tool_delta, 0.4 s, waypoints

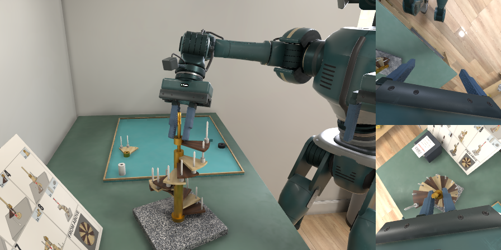R -15 252 579, -16 86 -48, -95 0 31, 21. L 353 212 453, 0 100 0, 63 0 -78, 110. Base. Camera 504, 1 37 93, 100 -2 0

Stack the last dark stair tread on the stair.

R489501519500500500479 L500500500 B500500500
